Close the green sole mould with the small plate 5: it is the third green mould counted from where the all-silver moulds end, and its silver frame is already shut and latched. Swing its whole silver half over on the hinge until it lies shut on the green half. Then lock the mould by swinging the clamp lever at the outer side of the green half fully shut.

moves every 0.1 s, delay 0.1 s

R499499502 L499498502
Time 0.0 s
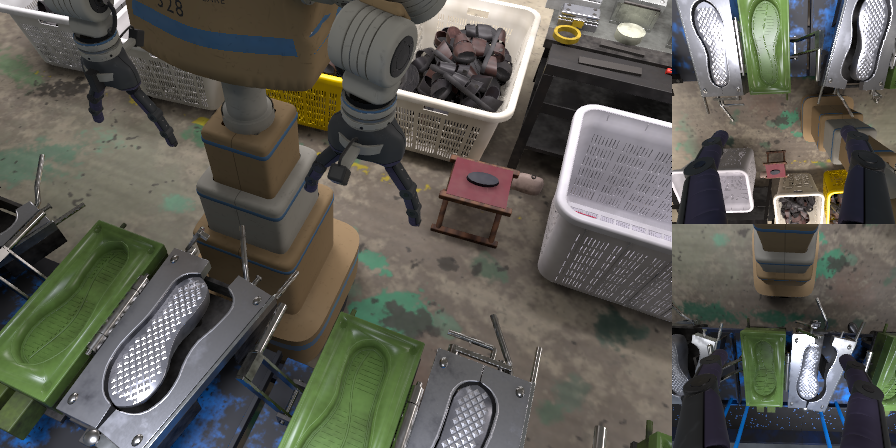C552 R419647413500600500593500462126t500426646i500574647e382568454 L513631361500600500407500538126t500575646i500426647e493555415

R498499502 L502495501501500495500
R497500503 L505490498501500488500
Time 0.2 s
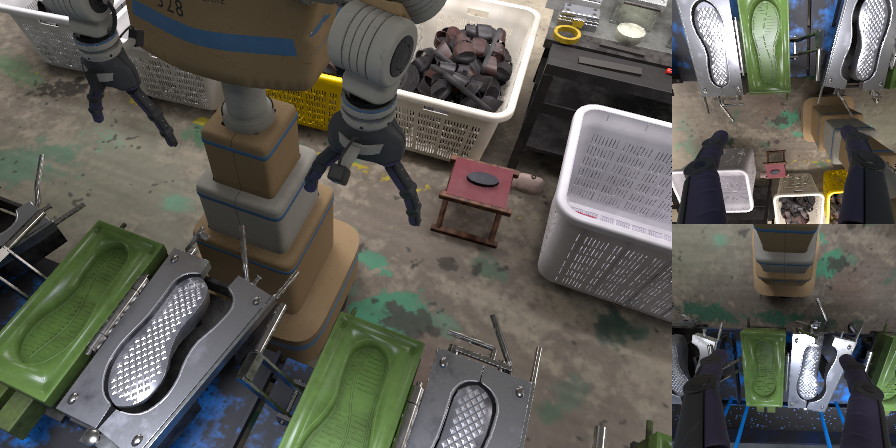C552 R419647413500600500593500462126t500426646i500574647e382568454 L513631361502600501407502538126t500575646i500426647e493555415

R492501504500501499500e493497502 L509485492502500478500
R487501506500501498500e486495504 L512482485503500469500
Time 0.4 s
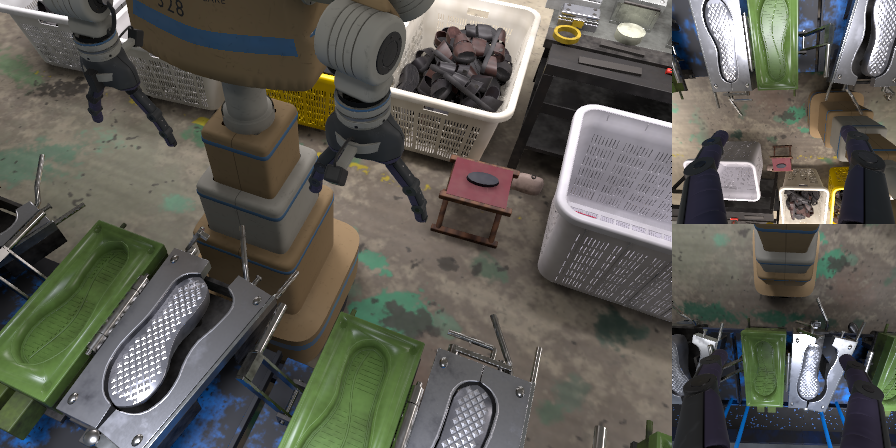C552 R418648414500600500592500462126t500426646i500574647e380567454 L516628359517599502409515538126t500575646i500426647e490557414

R482502507501501498500 L513482481504500462500
R479503509501502498500 L514482479503500460500
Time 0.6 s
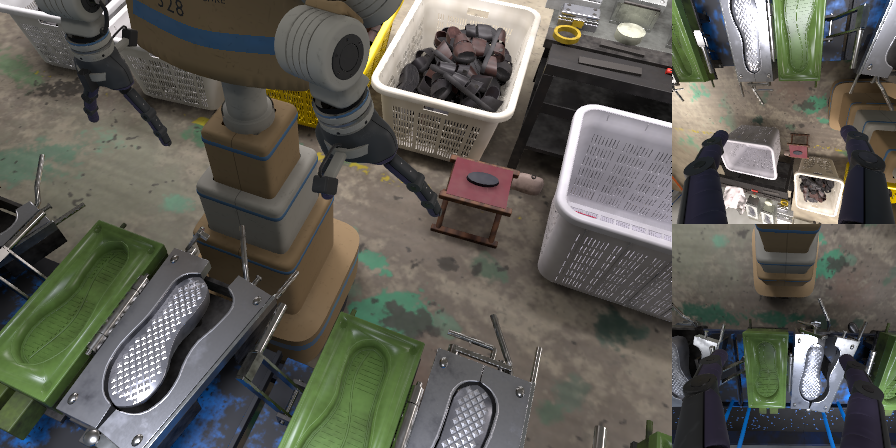C552 R414648415502600501592499461126t500426646i500574647e376566455 L519624355541591505415536539126t500575646i500426647e486562412

R475505510501503497500 L514483479502501459500
R473505512502503497500 L514484481501502460500
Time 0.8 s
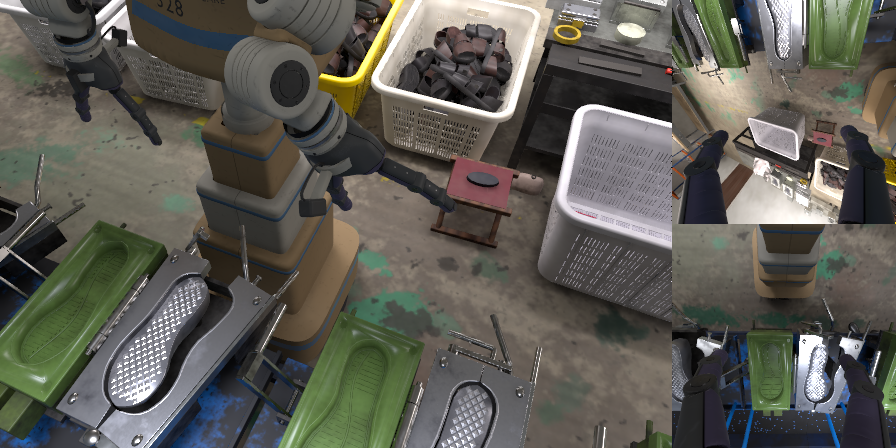C552 R409649416504600501591497459126t500426646i500574647e370567456 L523620350565575507429558540126t500575646i500426647e482569408

R470506514502503497500 L513485481500502459500
R467507517502503496500 L513485480499503458500
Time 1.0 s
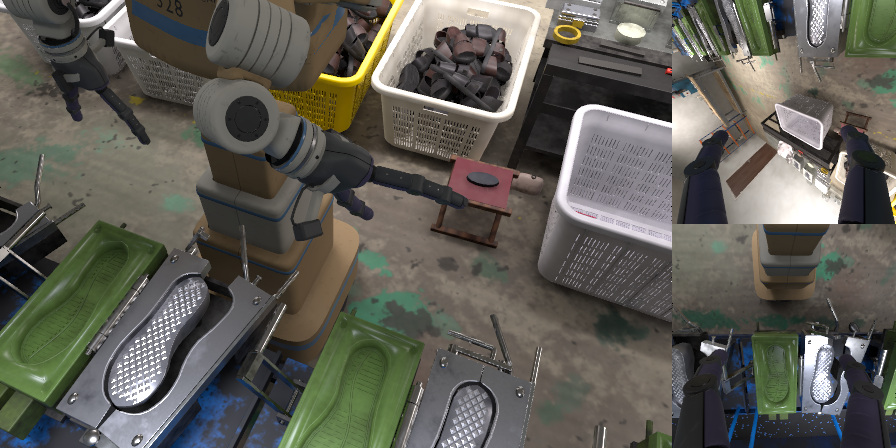C552 R403651419506600503590496457126t500426646i500574647e362568457 L526617346584553507449575541126t500575646i500426647e478579404

R466509518502503496500 L511487482498504459500
R465510519502503496500 L510489483497505459500
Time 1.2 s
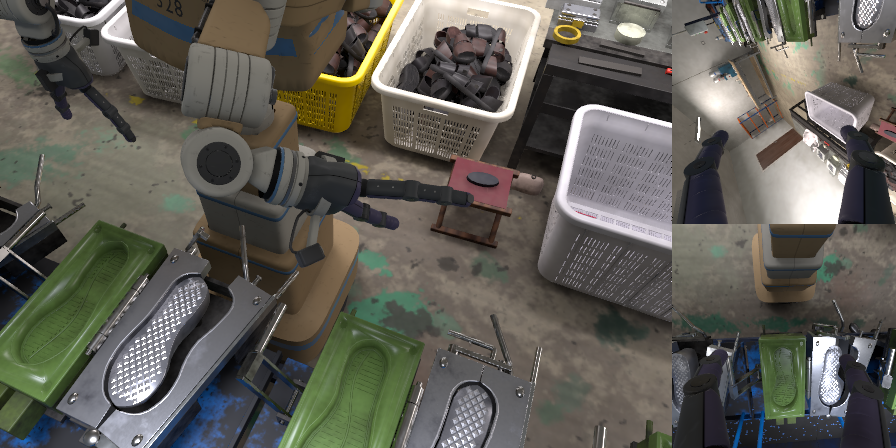C552 R396653422510599503589493455126t500426646i500574647e353570460 L529613341596527504474587541126t500575646i500426647e475591402

R464511520502504496500e464509518 L509490484496507460500
R464511522502504496500 L509490486495508460500
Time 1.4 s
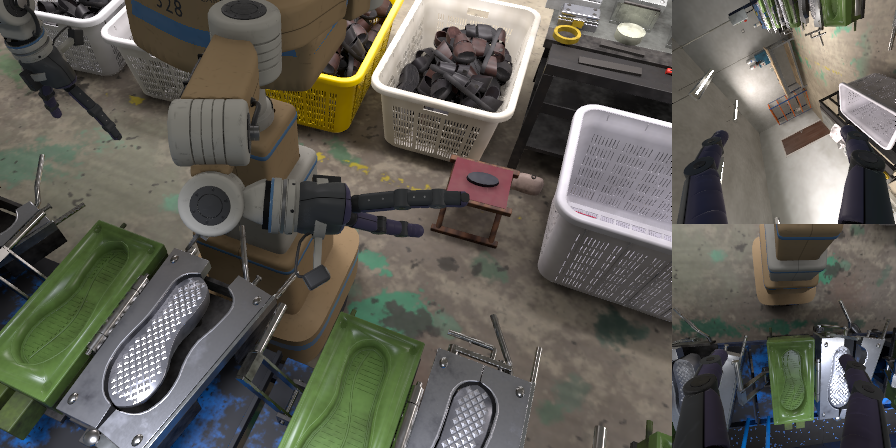C552 R388656426513599504587491452126t500426646i500574647e344572464 L531610337600499500501592540126t500575646i500426647e475603400

R465512524502504496500 L510490487494509460500
R465514525502504496500 L512491487494510460500
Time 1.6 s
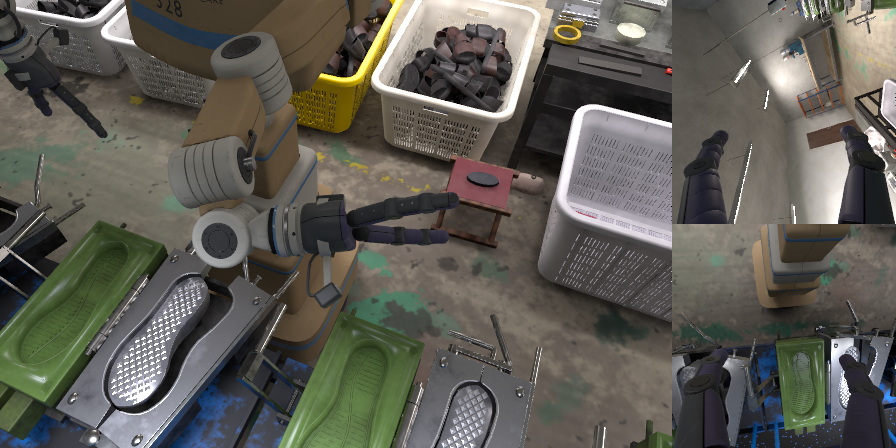C552 R380658431516599505586489450126t500426646i500574647e336574469 L533608334596472495528589535126t500575646i500426647e477615399

R465515527502504497500 L513492488494512460500
R466516529502503497500 L514491490495513461500
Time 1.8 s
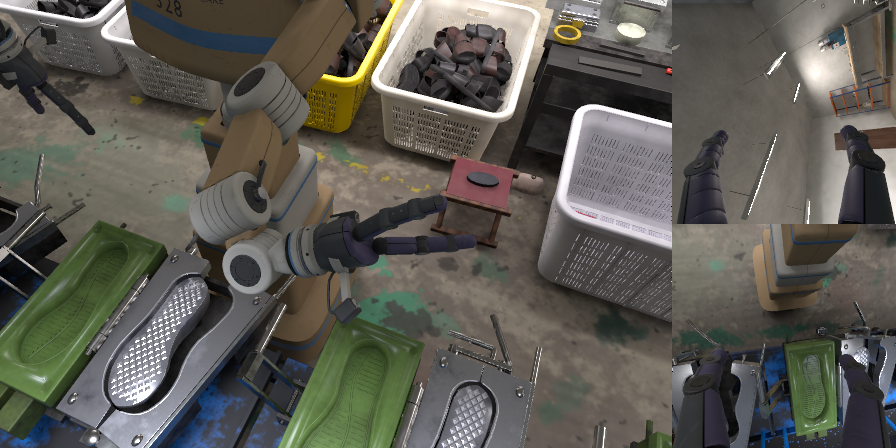C552 R373662436519598506584487447126t500426646i500574647e329578475 L535606331583446490555579528126t500575646i500426647e484626398

R468516531502503497500e474514530 L514490492497514462500
R469517533502504497500e477514532 L514490492499515462500
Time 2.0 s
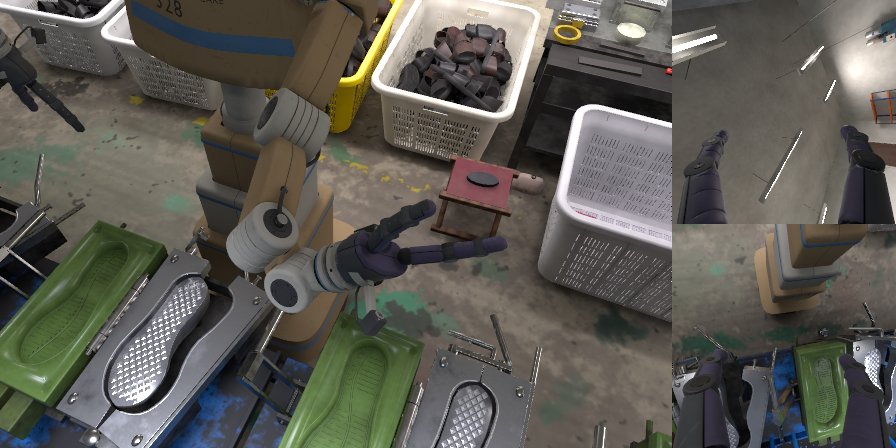C552 R366666442522597506582485445126t500426646i500574647e323581483 L537603328564425484576561520126t500575646i500426647e493636398

R472518533502503497500e478518533 L514489490502516462500
R474519534501503497500e480521535 L515488487506517462500
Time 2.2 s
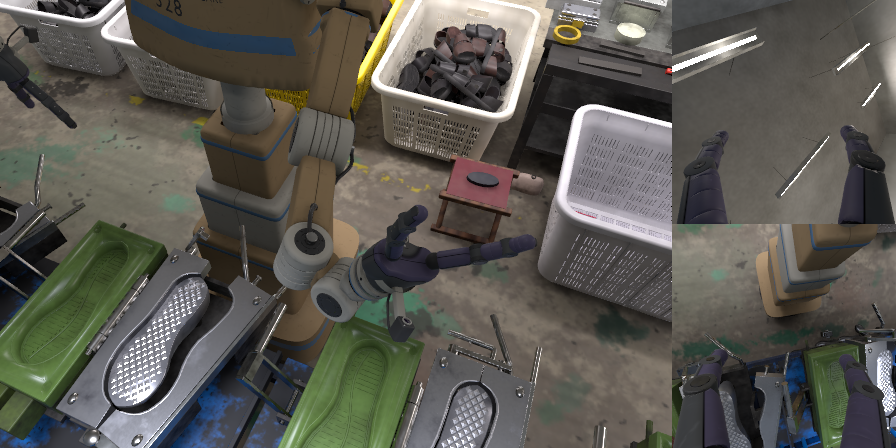C552 R360670449524597507580484443126t500426646i500574647e318585490 L539601326540411478592539511126t500575646i500426647e505643399

R476520536501503498500e483521536 L517487484510516464500
R478520537501503499500 L517486482514515465500
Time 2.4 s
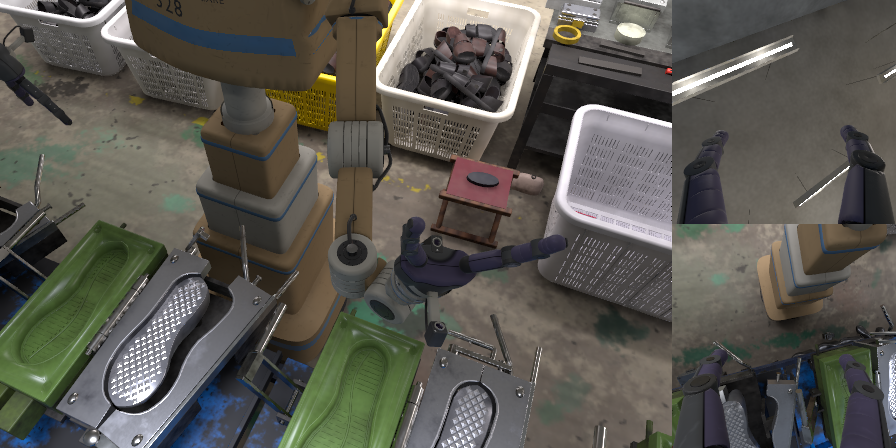C552 R354674456526596507579482441126t500426646i500574647e314589499 L541598322513406469599514502126t500575646i500426647e519646401

R479521538500503499500 L519486480518513465500
R481521539500503499500 L520486479521512467500
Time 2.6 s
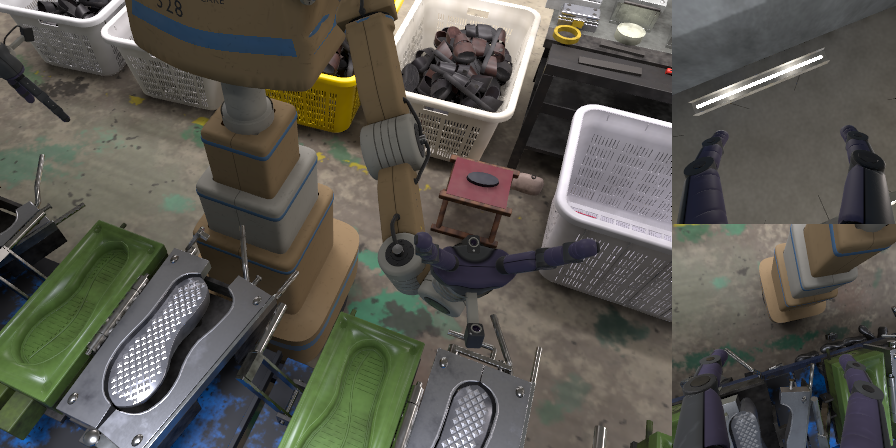C552 R350679464528596506577482439126t500426646i500574647e311594508 L544596317486411457599489492126t500575646i500426647e535643403

R484521540500502499500 L522486481524510469500
R486521540500502499500 L523486484527508470500
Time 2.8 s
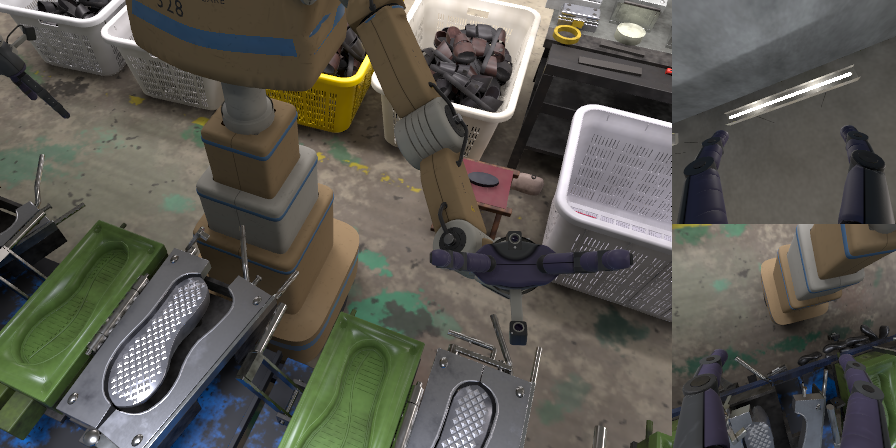C552 R346683472529596505576481438126t500426646i500574647e310599517 L548594312464424446593470481126t500575646i500426647e548636405

R489521539500502499500 L526487490530504473500
R491522539500502499500 L529489496534500476500
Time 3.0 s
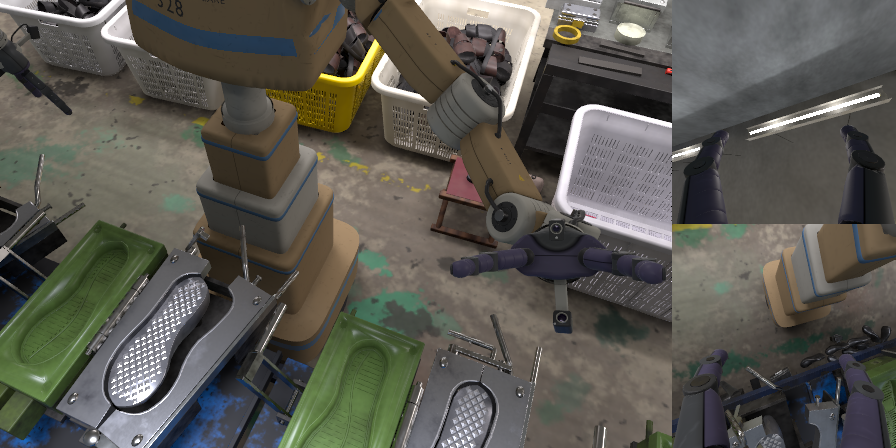C552 R344688480530595505575480437126t500426646i500574647e310604526 L553592309449444434585458470126t500575646i500426647e560626410

R492521538499502499500 L535497512535497483500
R493520537 L542506533534494489500
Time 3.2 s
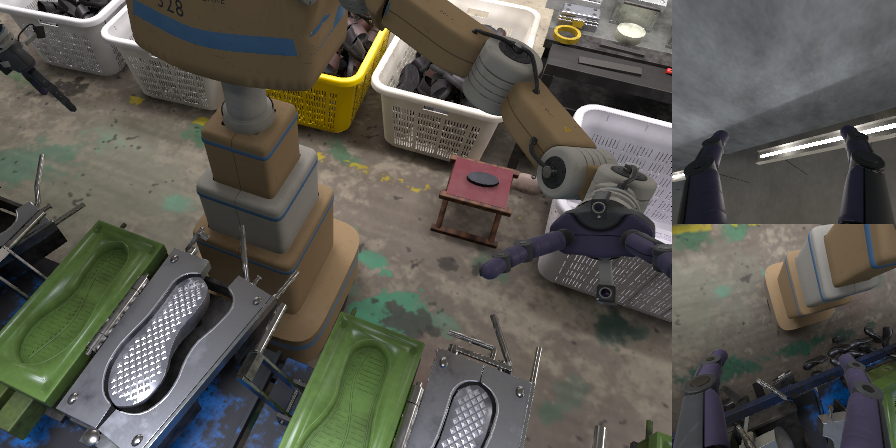C552 R342693488531595504574478436126t500426646i500574647e312608535 L559592310445468423581456460126t500575646i500426647e571614419

R495519537499501500500e511509534 L542510548531495496500
R497519536499502500500e513503531 L541510555526497502500e524456555
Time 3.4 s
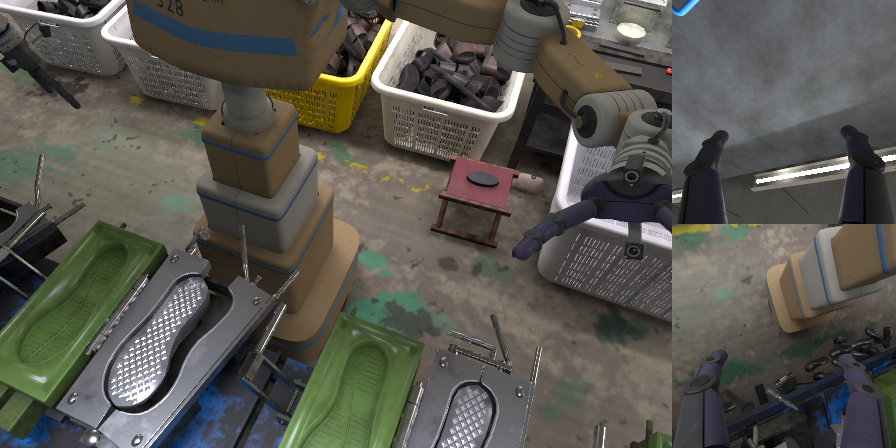C552 R341697496532595503573477436126t500426646i500574647e315611543 L569595319448488416581463455126t500575646i500426647e579603433

R497518534e513500527 L541513555521500508500e513478545
R498517531500501500500e512498523 L542518554518501514500
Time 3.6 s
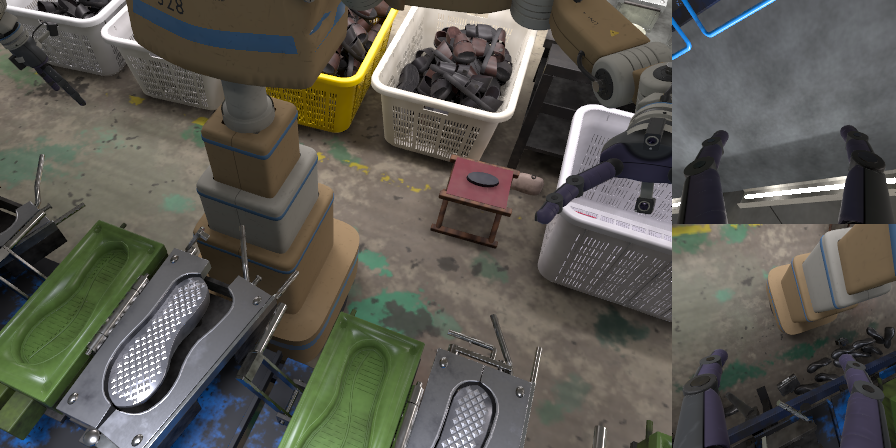C552 R341701503532595502572477435126t500426646i500574647e318611549 L577598330449499414584475451126t500575646i500426647e582598443

R499514527499501500500e512498520 L541521553514500519500
R501513524 L539525553511498522500
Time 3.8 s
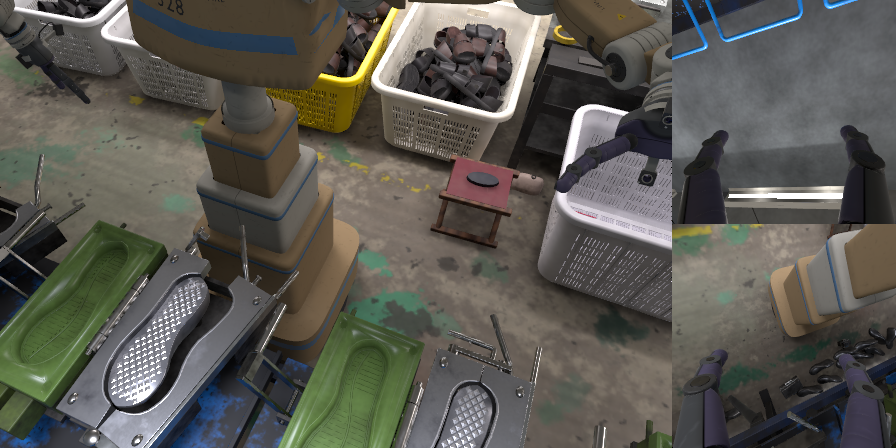C552 R340704509532595501572476434126t500426646i500574647e320610553 L586603341450501414586492450126t500575646i500426647e584599451

R501511520499501500500 L536529551507496525500
R501509518 L535534549503495528500
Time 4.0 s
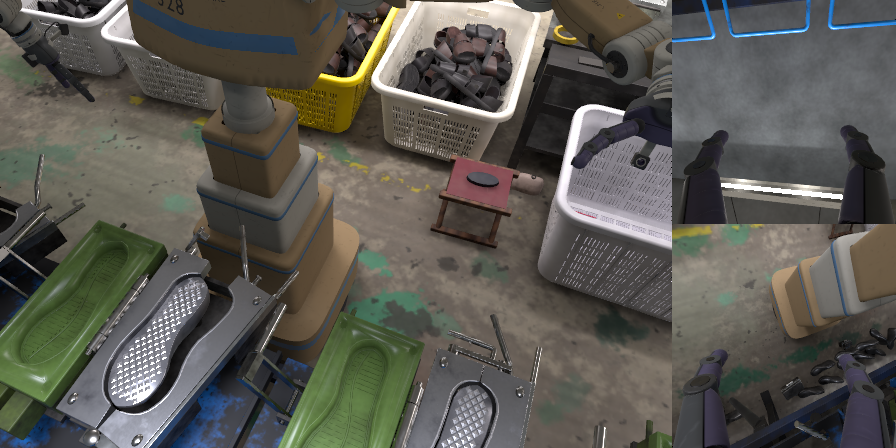C552 R341707513532595500571476434126t500426646i500574647e322610556 L594609352453498412588510453126t500575646i500426647e585604459

R500506513 L527533541500495527500
R500503508 L518526529498496521500
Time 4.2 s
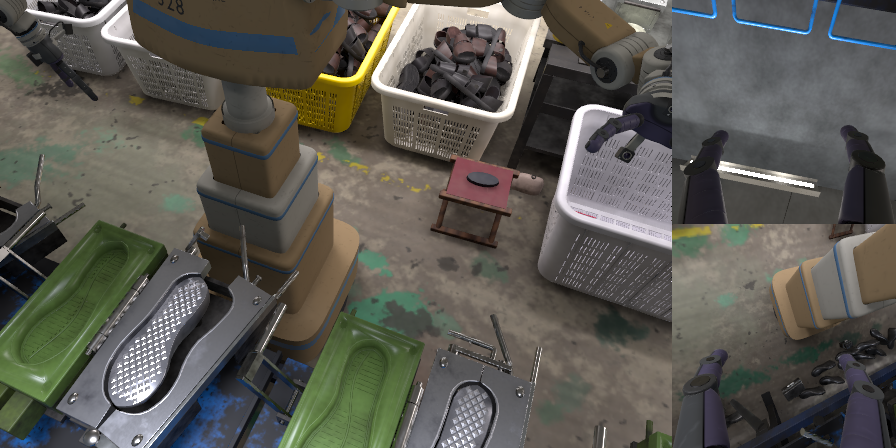C552 R341708516533595500571476434126t500426646i500574647e323610558 L601616361458489410586528457126t500575646i500426647e585614466

R500502503500501500500 L509516516498497513500
R499500501 L503506506
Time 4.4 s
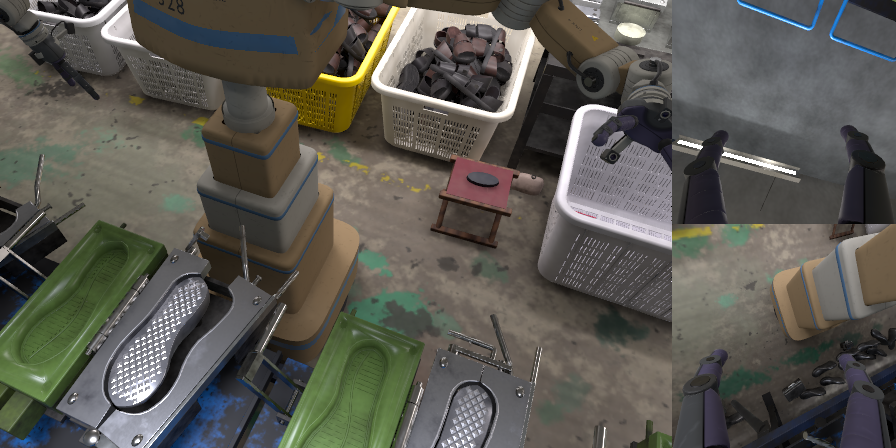C552 R341709517532595500571476434126t500426646i500574647e324610559 L603620365462483409583537458126t500575646i500426647e584620469

L500500501500500501500
hold
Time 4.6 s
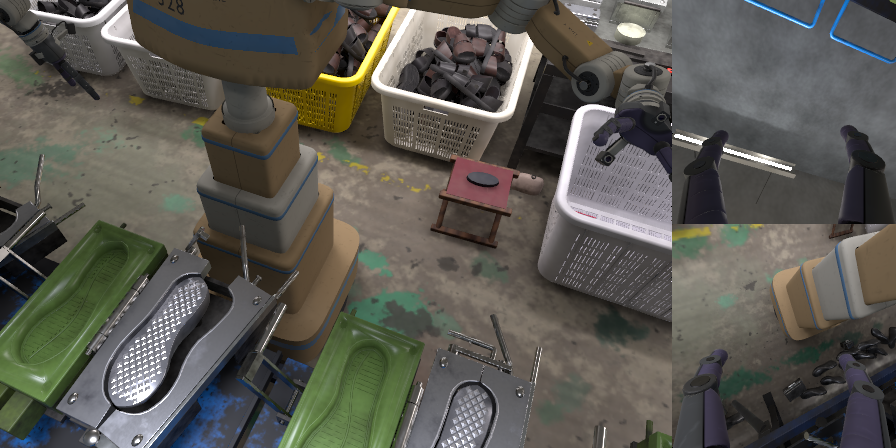C552 R341709517532595500570476433126t500426646i500574647e324610559 L604620366462482409583537459126t500575646i500426647e584620469

R500500500
L499498500
hold
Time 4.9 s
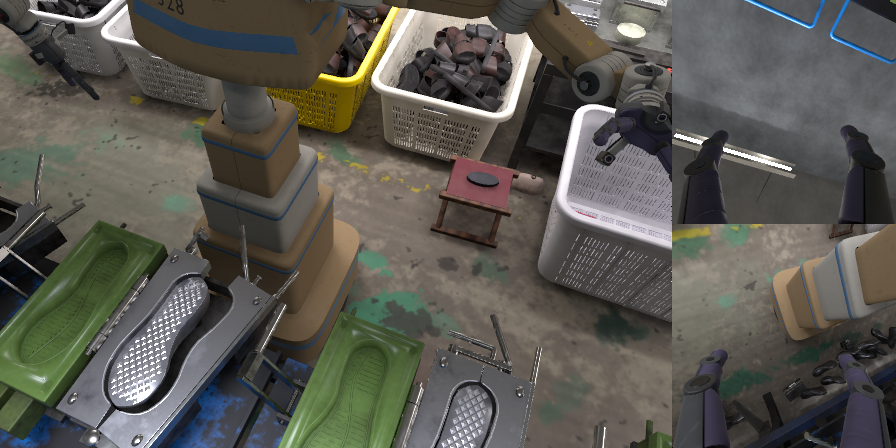C552 R341709517532595500570476433126t500426646i500574647e324610559 L604620366462482409583538458126t500575646i500426647e584620469

L498497500
hold
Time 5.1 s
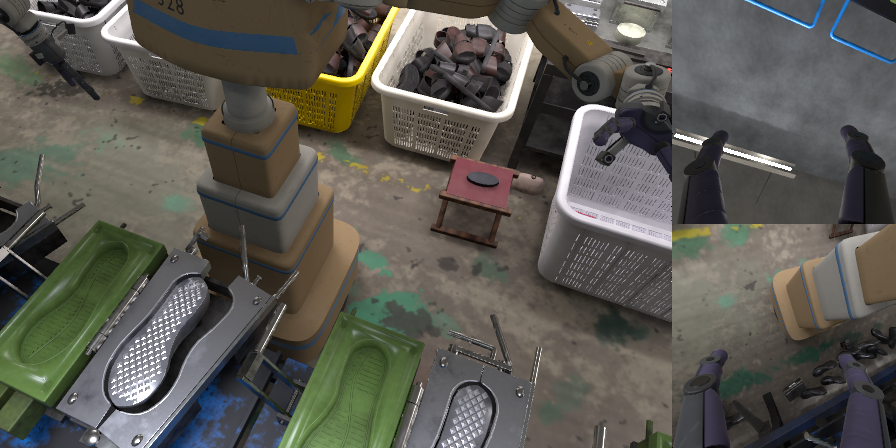C552 R341709517532595500570476433126t500426646i500574647e324610559 L603620365462482409583537458126t500575646i500426647e584620469

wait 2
Lt500499499i500487494
Lt500487504i500476486
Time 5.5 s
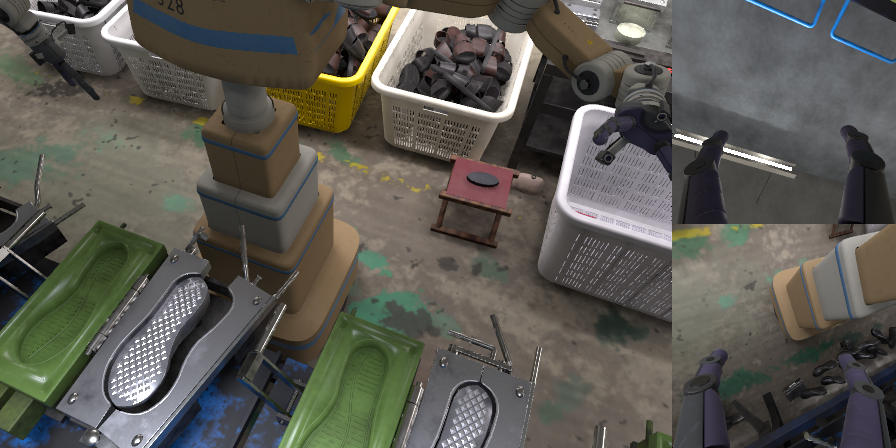C552 R341709517532595500570476433126t500426646i500574647e324610559 L603620365462482409583537458126t500574646i500426646e584620469

Lt500467508i500473482
Lt500467507
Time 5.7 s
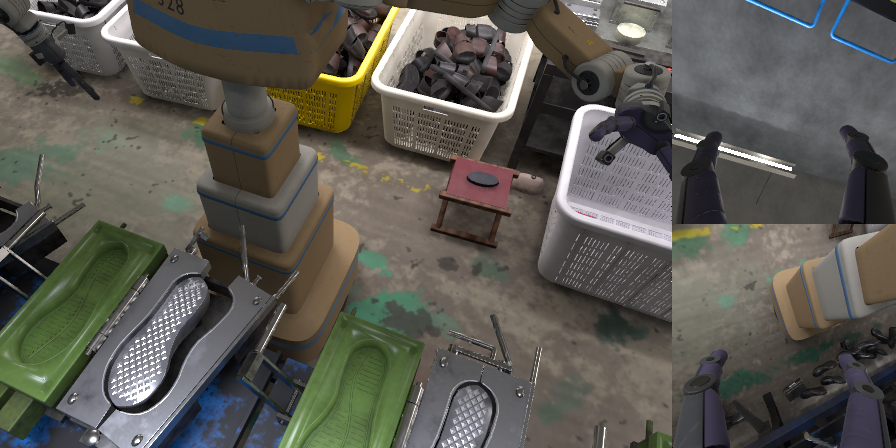C552 R341709517532595500570476433126t500426646i500574647e324610559 L603620365462482409583537458126t500567648i500410639e584620469

Lt500467503
Lt500473499i500496497
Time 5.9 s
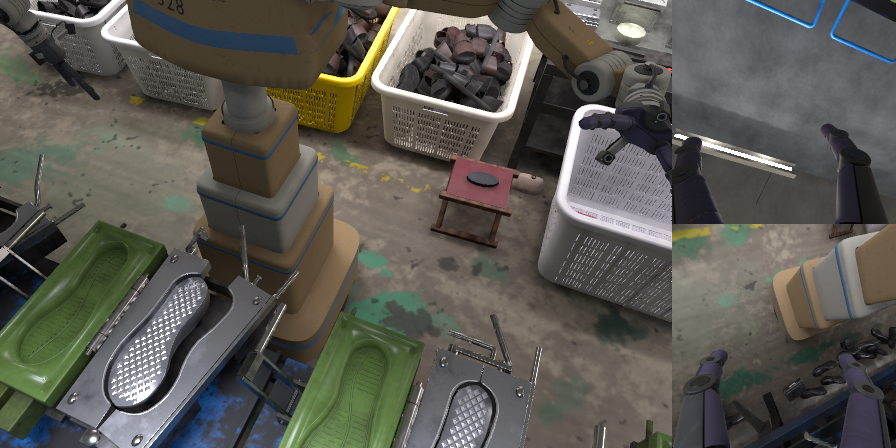C552 R341709517532595500570476433126t500426646i500574647e324610559 L603620365462482409583537458126t500543653i500399630e584620469

Lt500480498
Lt500487497
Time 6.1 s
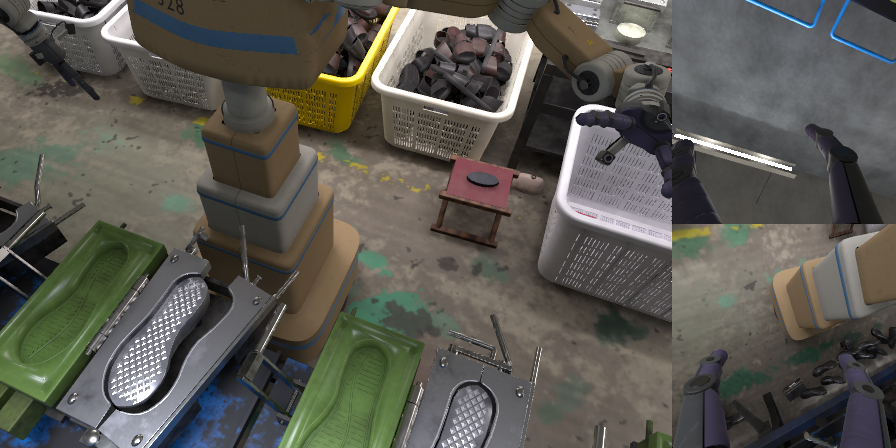C552 R341709517532595500570476433126t500426646i500574647e324610559 L603620365462482409583537458113t500525653i500396628e584620469

Lt500491497
Lt500492496
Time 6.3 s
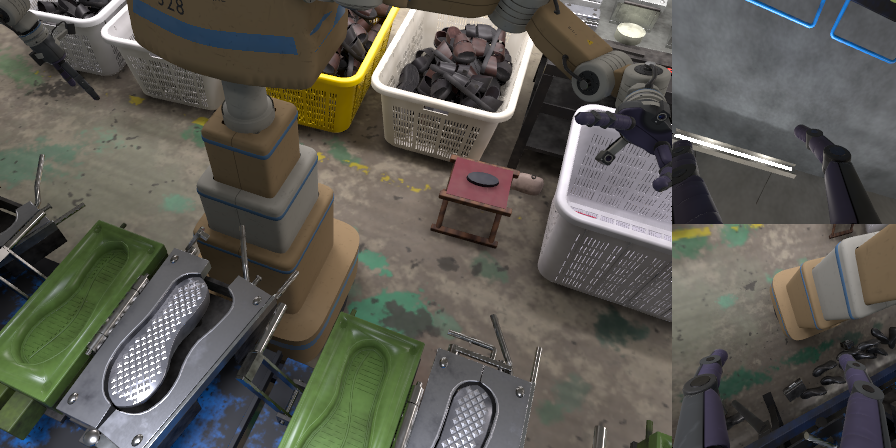C552 R341709517532595500570476433126t500426646i500574647e324610559 L603620365462482409583537458105t500518651i500396628e584620469

Lt500493496
Lt500493496
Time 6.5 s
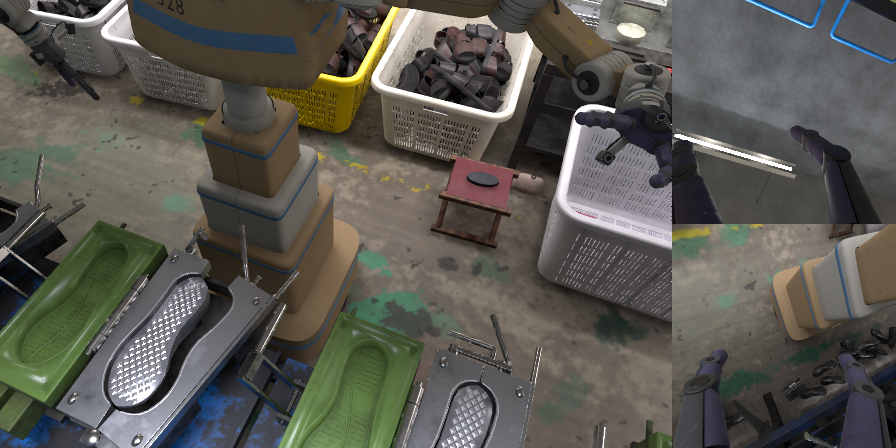C552 R341709517532595500570476433126t500426646i500574647e324610559 L603620365462482409583537458100t500512649i500396628e584620469

Lt500496498
R499501500 L499500500t500499499
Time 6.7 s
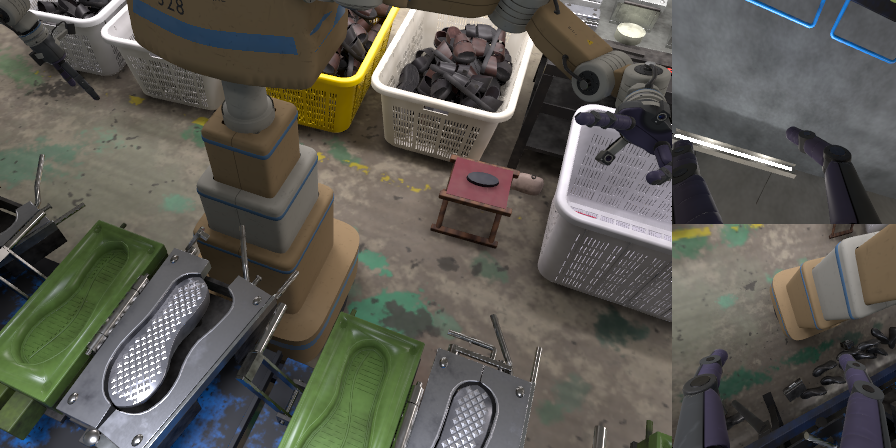C552 R341709517532595500570476433126t500426646i500574647e324610559 L603620365462482409583537458096t500508646i500396628e584620469

R499504500e498500497 L499503500e500505502
R500507501e497501496 L500506500t500501500e500510502
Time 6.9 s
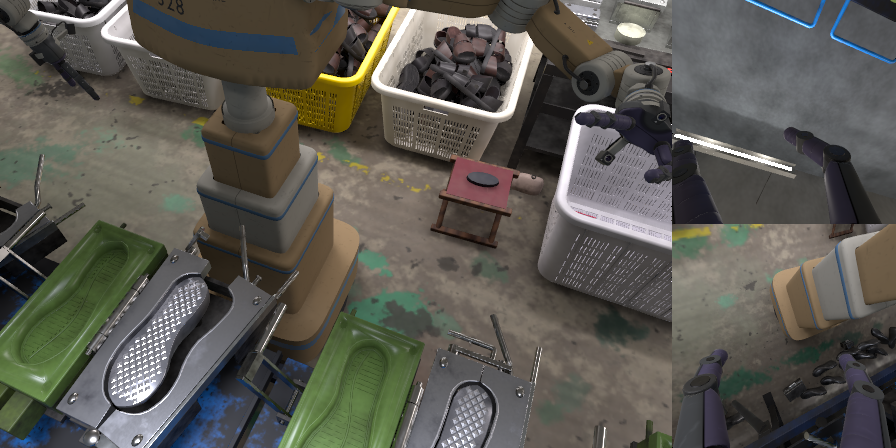C552 R341710517532595500570476433126t500426646i500574647e323610558 L603620365462482409583537458095t500508646i500396628e584621469

R500511501e497505496 L500510501e500513502
R499514500e498509496 L499513501e500515501
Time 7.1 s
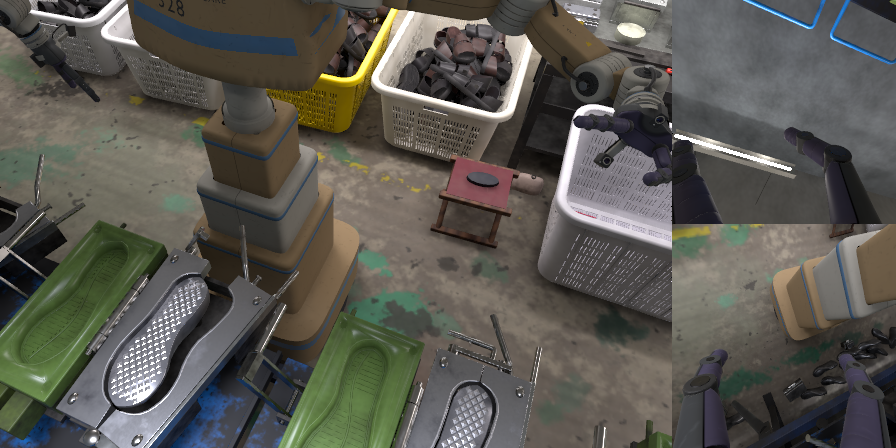C552 R341712517533595500570476433126t500426646i500574647e322611557 L603622365462482409583537458096t500508646i500396628e584624470

R499517500e498513496 L499516500e500518501
R500520500e497514495 L499520500e499521501
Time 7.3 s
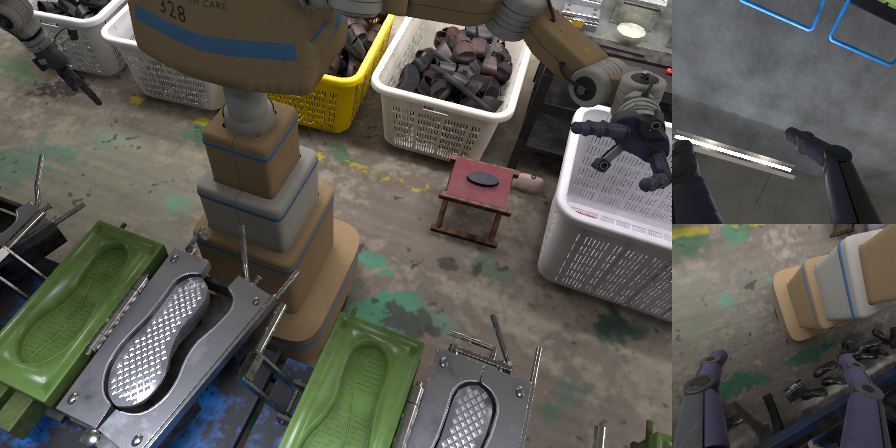C552 R341715517532595500570476433126t500426646i500574647e322613556 L603626365462482409583537458096t500508646i500396628e584628470

R500521500e495512493 L500521501e499520500
R499518501e497512494 L500518501e500517500
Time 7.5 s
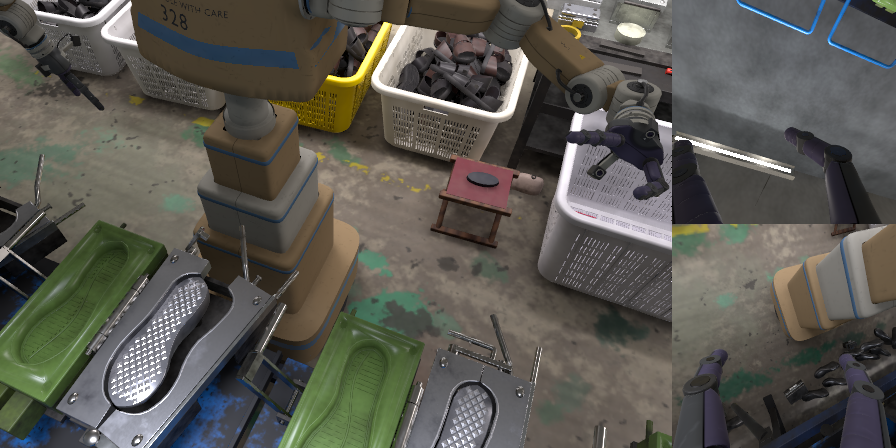C552 R341720517533595500570476433126t500426646i500574647e321616555 L603631365462482409583537458096t500508646i500396628e583632470

R499516500e499513498 L499515500e500516500
R500517501e499515498 L499516500e500518501
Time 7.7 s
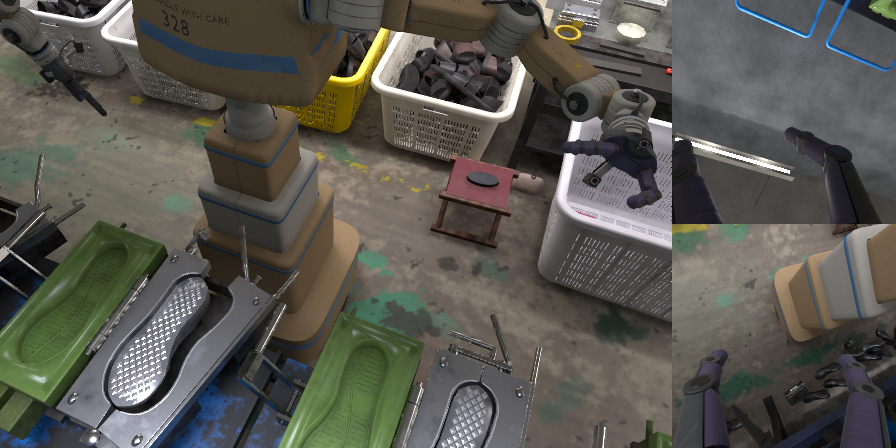C552 R341723517533595500570476433126t500426646i500574647e321619554 L603634365462482409583537458096t500508646i500396628e583635470

R500516500e499515498 L500515500e500518501
R500515500e499514498 L500514500e500517500
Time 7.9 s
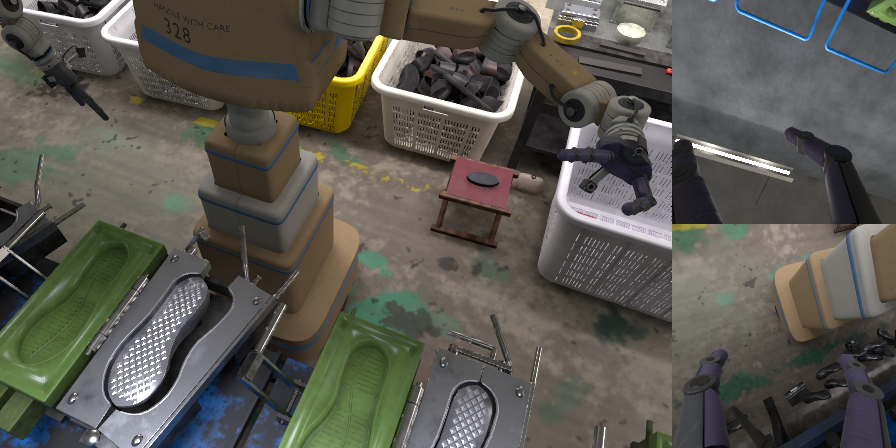C552 R341727517533595500570476433126t500426646i500574647e320622554 L603638365462482409583538459096t500508646i500396628e583640470

R500517501e499515498 L499516501e500517500
R500518501e499516498 L499517501e500518501
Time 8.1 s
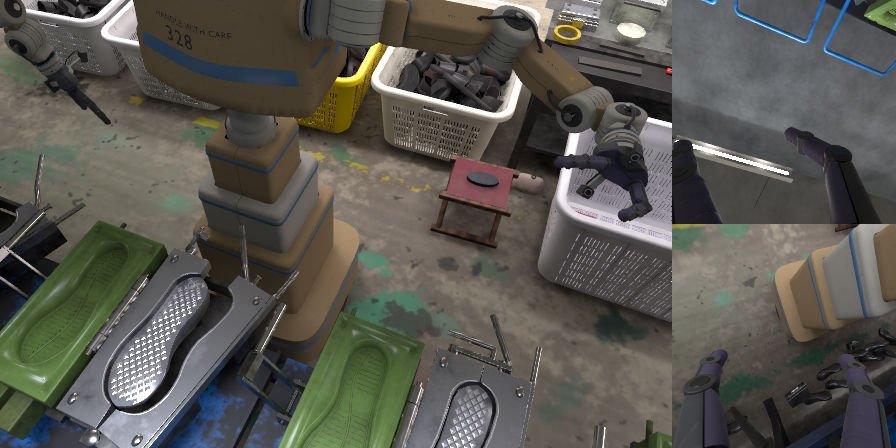C552 R341731517532595500570476433126t500426646i500574647e320625553 L603642365462482409583537458096t500508646i500396628e583643470

R499517500e499517498 L499517500e500519500
R499518500e499517497 L500518500e500520499
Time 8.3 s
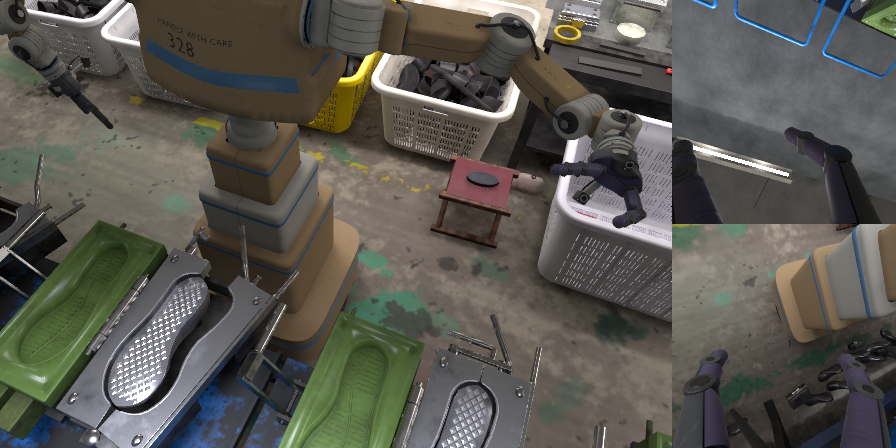C552 R341735517532595500570476433126t500426646i500574647e320628553 L603646365462482409583537459096t500508646i500396628e583647470

R500521501e499519497 L500520500e500521499
R500520501e499519498 L499519500e500521500
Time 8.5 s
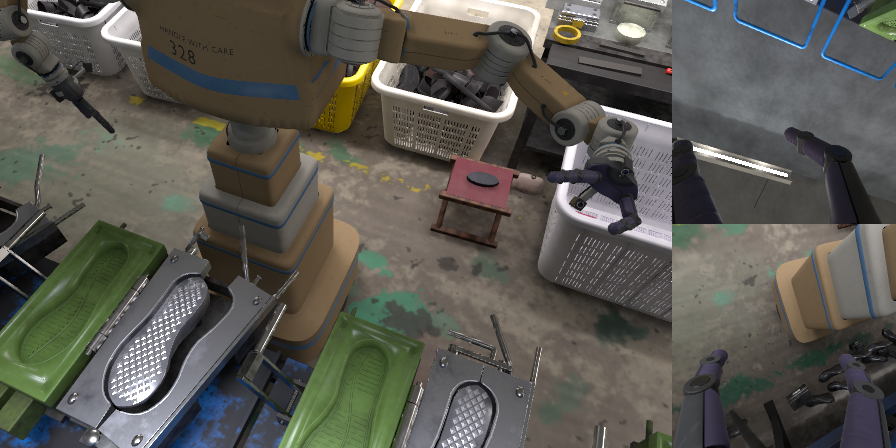C552 R341739517533595500570476433126t500426646i500574647e320632552 L603650365462482409583537459096t500508646i500396628e583652469

R500520500e499519497 L499520501e499521501
R500517500e499516498 L500516501e500518500
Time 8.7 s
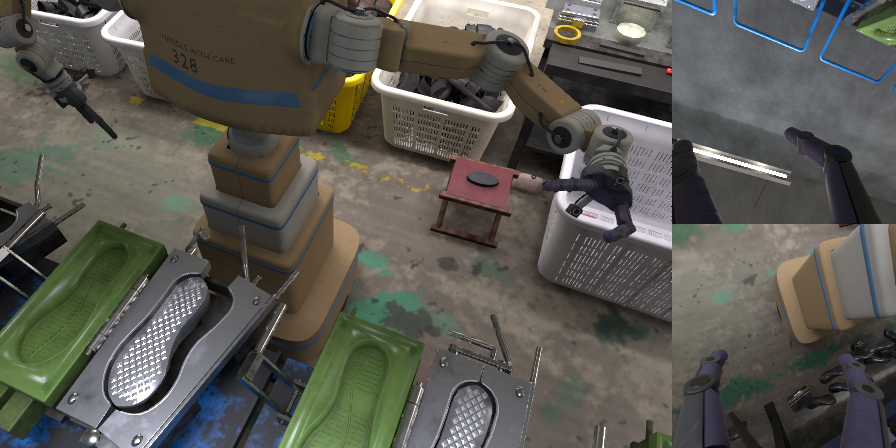C552 R341743517532595500570476433126t500426646i500574647e319636552 L603654365462482409583537458096t500508646i500396628e583656469

R500519501e499517497 L500518501501500500500e499519500
R500519501e499518498 L499519500e499521500
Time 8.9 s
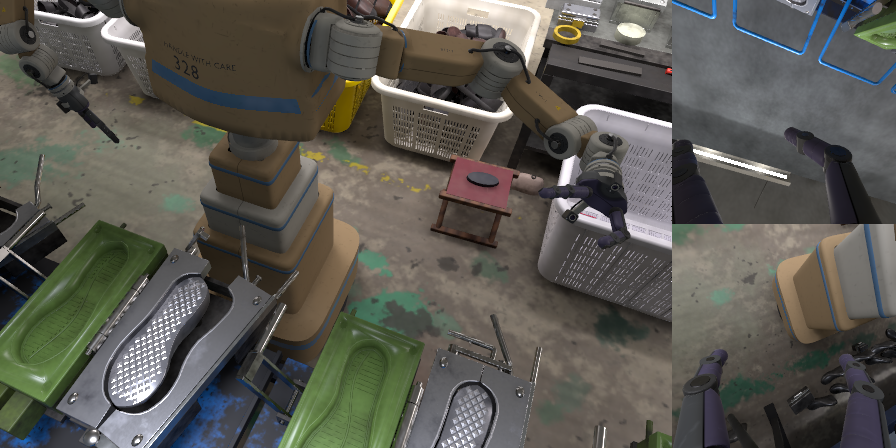C552 R341747517532595500570476433126t500426646i500574647e319639551 L603658365462482409583537458096t500508646i500396628e582660469

R499520500e499519498 L499519500e499522500
R499521500e499520497 L500520500e499522499
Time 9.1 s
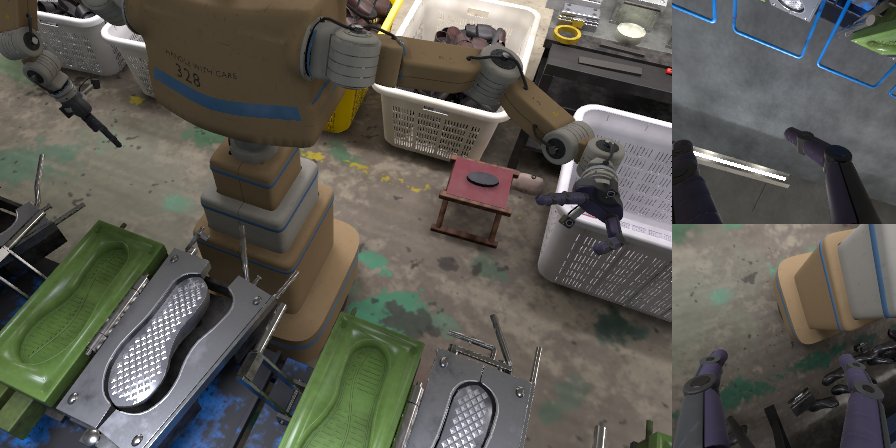C552 R341752517532595500570476433126t500426646i500574647e319643551 L603663365462483409583538459096t500508646i500396628e582665469

R500521501e499520497 L500521501e499522499
R500520501e499519497 L500521501e499522499
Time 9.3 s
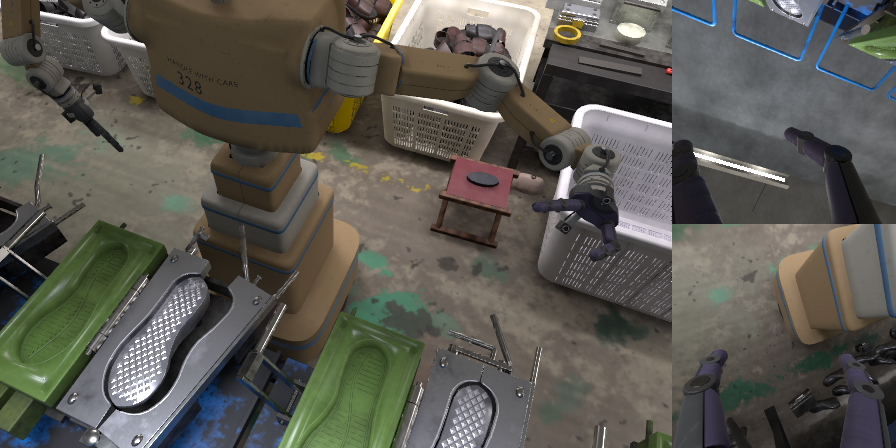C552 R341757517533595500570476433126t500426646i500574647e319648550 L603668365462483409583538459096t500508646i500396628e582669469

R500519501500500500500e499518497 L500519501e499521499
R500522500e498520496 L500521501e499523499
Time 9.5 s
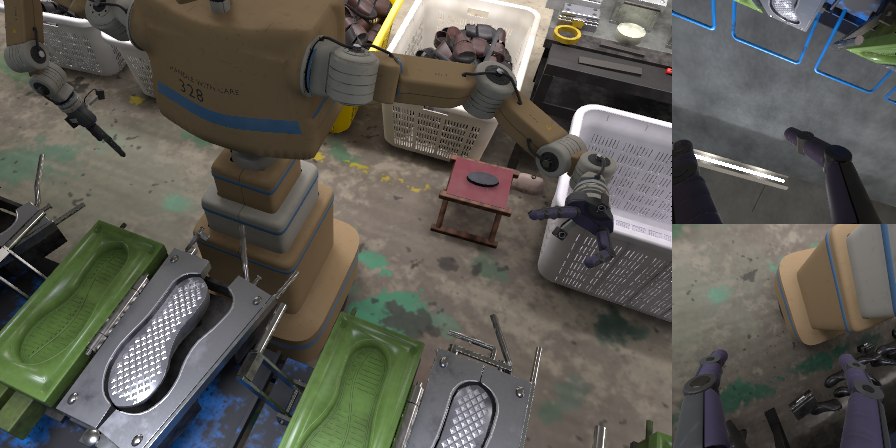C552 R341761517533595500570476433126t500426646i500574647e319651549 L603672365462483409583538459096t500508646i500396628e582674469

R500521500e499520496 L500520500e499523499
R500522501e499521496 L499521500e498524499
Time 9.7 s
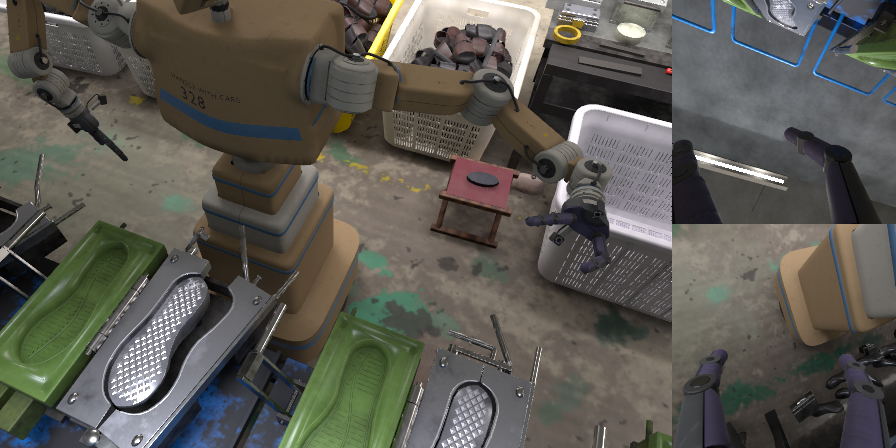C552 R341766517533595500570476433126t500426646i500574647e318656549 L603677365462483409583538459096t500508646i500396628e582679469

R499521501500500500500e499519497 L499520500e499522499
R499521500e498520496 L499520501e499522499
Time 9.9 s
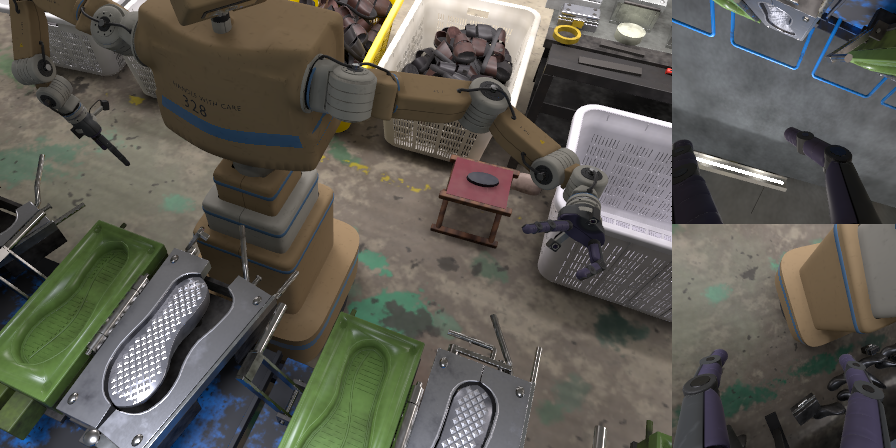C552 R341770517533595500570476433126t500426646i500574647e318660548 L603681365462483409583538459096t500508646i500396628e581683469

R500522500e498520495 L500522501e498523499
R500519500e499517496 L500518501e498521499
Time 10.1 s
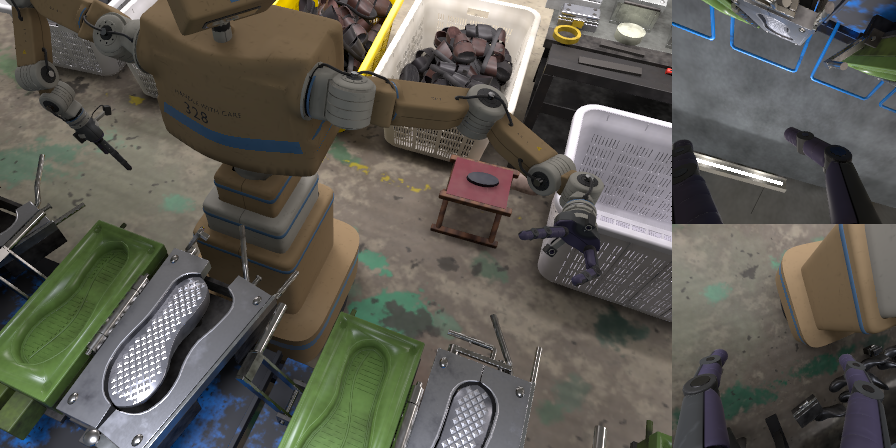C552 R341775517533595500570476433126t500426646i500574647e318664547 L603686365462483409583538459096t500508646i500396628e581688468

R500519501e499517496 L500518501e499520499
R500521501e499518496 L500520501e499521499
